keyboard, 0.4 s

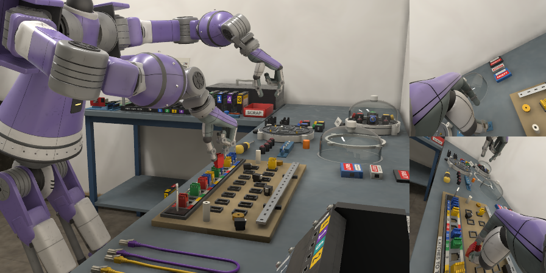R 37 292 1133, 3 100 3, 79 -4 61, 6, tips 15 31 124, 16 60 125, 7 45 63, -10 43 56. L 198 165 1408, 0 100 0, -100 0 8, 19, tips 15 -23 125, 15 -70 125, 6 -43 74, -10 -40 66. Base. Camera 384, 0 21 98, 100 0 0

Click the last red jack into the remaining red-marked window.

R> d6 r1 w51 e34 x6 L> x1
